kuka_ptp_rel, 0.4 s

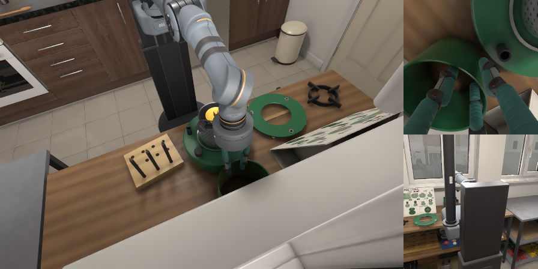R joints 11 -13 81 28 -21 75 -108, 772 -2 112, 13 0 -99, -99 1 -13, 39. Torso joints 823. Base. Camera 1011 -155 687, -56 15 -82, 38 92 -9

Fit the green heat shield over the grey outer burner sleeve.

PTP_REL {A1 8.42, A2 -11.11, A3 -2.95, A4 6.28, A5 0.88, A6 -4.00, A7 4.26}
GRIP(8.1)
SET_torso({t1 -1.5})
